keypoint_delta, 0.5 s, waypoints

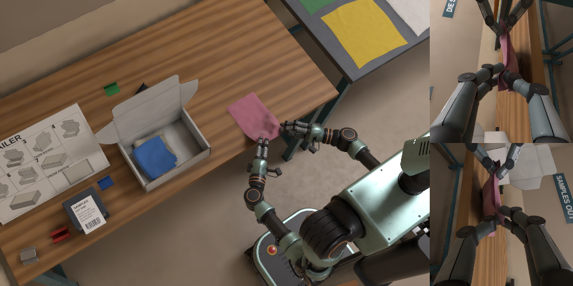R 358 1607 712, -97 9 21, -6 -99 11, 0, tips 0 -6 147, 12 5 147, -12 5 147. L 277 1608 658, 19 10 98, 7 99 -11, 0, tips 0 8 145, 12 -3 146, -12 -4 147. Base. Camera 2476, 6 93 37, 100 -6 0

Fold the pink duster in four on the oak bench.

R503428508500506487499507489t500524486i500481490m500482491 L496429504513505495512505497t500479488i500516492m500519490 B500500500
